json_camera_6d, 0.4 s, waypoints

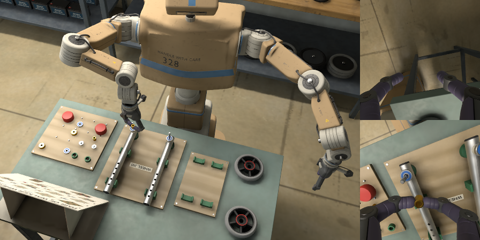R -195 33 1490, -2 59 81, 77 52 -36, 9, tips 0 -14 129, 0 11 130. L 543 236 1401, -1 59 81, -46 72 -53, 56, tips 0 37 146, 0 -36 147. Base. Camera 1344, 1 -59 -81
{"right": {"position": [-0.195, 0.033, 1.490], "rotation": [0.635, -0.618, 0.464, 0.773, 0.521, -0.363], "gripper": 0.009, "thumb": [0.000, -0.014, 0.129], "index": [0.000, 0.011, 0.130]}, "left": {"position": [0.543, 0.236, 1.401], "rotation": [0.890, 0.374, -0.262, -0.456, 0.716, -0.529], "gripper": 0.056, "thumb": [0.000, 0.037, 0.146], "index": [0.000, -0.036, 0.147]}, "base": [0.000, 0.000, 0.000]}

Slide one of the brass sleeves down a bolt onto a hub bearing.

{"right": {"position": [-0.050, 0.053, 1.480], "rotation": [0.542, -0.671, 0.506, 0.840, 0.442, -0.314], "gripper": 0.000, "thumb": [0.000, -0.009, 0.126], "index": [0.000, 0.002, 0.125]}, "left": {"position": [0.543, 0.237, 1.401], "rotation": [0.890, 0.375, -0.261, -0.456, 0.716, -0.529], "gripper": 0.057, "thumb": [0.000, 0.037, 0.146], "index": [0.000, -0.036, 0.147]}, "base": [0.000, 0.000, 0.000]}
